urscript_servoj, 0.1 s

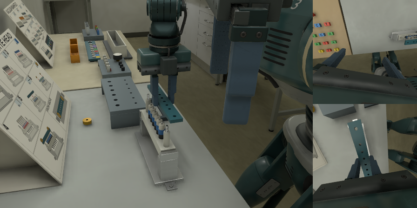R joints 112 10 -106 107 -72 73 -20, 354 23 159, 0 0 -100, -94 -34 0, 28. L joints 19 119 11 122 131 -100 33, 273 351 341, 0 0 -100, 0 -100 0, 110. Torso joints 409. Base. Camera 325 633 458, 7 -89 -46, -100 -7 0
servoj([1.9615, 0.1819, -1.8473, 1.8641, -1.2483, 1.2826, -0.3411]) # right
rq_move(191) # right
servoj([0.3379, 2.0812, 0.1865, 2.1214, 2.2809, -1.7369, 0.5739]) # left
rq_move(0) # left
set_torso([0.409])
set_base([0.000, 0.000, 0.0000])

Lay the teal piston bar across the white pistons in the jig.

servoj([1.9566, 0.1776, -1.8487, 1.8485, -1.2493, 1.2847, -0.3516]) # right
rq_move(254) # right
